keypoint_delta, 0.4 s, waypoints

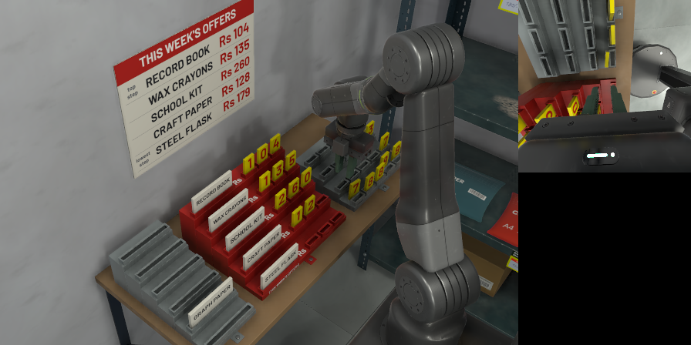R 211 990 1120, -1 100 -1, 77 0 -64, 22. Base. Camera 1129, 0 67 75, 100 0 0

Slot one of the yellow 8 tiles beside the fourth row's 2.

R576541553501501501501501501 B500500500
